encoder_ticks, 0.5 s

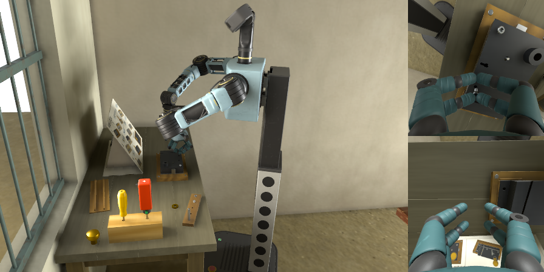R joints 87 29 -114 98 83 -66 -39, 444 -99 100, 1 -1 -100, -34 94 -1, 28, tips 19 -22 131, 19 22 131, -19 22 131, -19 -22 131. L joints 61 24 -94 106 -118 87 125, 340 42 73, -5 7 -100, 77 64 1, 0, tips 19 7 109, 19 -7 108, -19 -9 108, -19 9 108. Torso joints 806. Base. Camera -80 1470 830, 19 -90 -40, -98 -22 2
3038,2381,756,3161,2988,1298,1601,28,19,-22,131,19,22,131,-19,22,131,-19,-22,131,2741,2324,980,3258,709,3042,3468,0,19,7,109,19,-7,108,-19,-9,108,-19,9,108,806,0,0,2048

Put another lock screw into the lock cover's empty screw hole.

3038,2381,756,3161,2988,1298,1601,28,19,-23,131,19,22,131,-19,22,131,-19,-22,131,2728,2333,980,3248,707,3014,3449,0,19,6,108,19,-6,107,-19,-6,107,-19,6,107,806,0,0,2048
